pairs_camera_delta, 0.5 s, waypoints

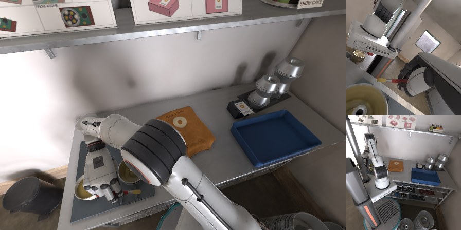R -224 315 575, 14 88 46, 36 38 -85, 7, tips 21 51 176, 33 79 178, 9 79 179, -14 61 79, -32 60 72. Base. Head 26 50. Camera 1645, 0 -64 -77

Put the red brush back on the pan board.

position x=+12 y=+33 z=+40 rotation rx=+19.8 ry=+14.5 rz=-22.0 grip=-7 thumb thumb_x=+6 thumb_y=+28 thumb_z=-10 index index_x=-3 index_y=-18 index_z=-7 middle middle_x=+0 middle_y=-11 middle_z=-6 ring ring_x=+0 ring_y=+0 ring_z=+0 little little_x=+1 little_y=+0 little_z=+0 | base forward=+0 left=+0 turn_left=+0.0
